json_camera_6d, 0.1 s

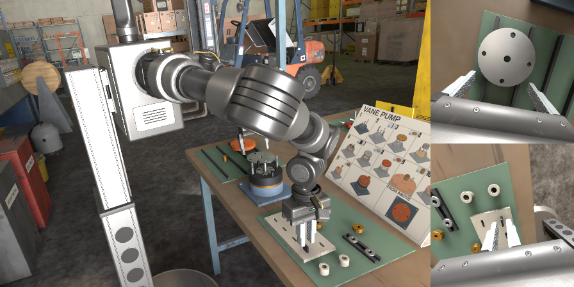R 233 245 751, 11 92 37, -93 22 -28, 18. L 183 26 1344, 19 97 14, -93 23 -30, 110. Base. Camera 575, -11 -92 -37
{"right": {"position": [0.233, 0.245, 0.751], "rotation": [0.344, 0.313, -0.885, -0.933, 0.221, -0.284], "gripper": 0.018}, "left": {"position": [0.183, 0.026, 1.344], "rotation": [0.325, 0.071, -0.943, -0.926, 0.227, -0.302], "gripper": 0.110}, "base": [0.000, 0.000, 0.000]}

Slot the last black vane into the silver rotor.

{"right": {"position": [0.233, 0.246, 0.752], "rotation": [0.347, 0.311, -0.885, -0.932, 0.222, -0.287], "gripper": 0.018}, "left": {"position": [0.183, 0.026, 1.344], "rotation": [0.325, 0.071, -0.943, -0.926, 0.227, -0.302], "gripper": 0.110}, "base": [0.000, 0.000, 0.000]}
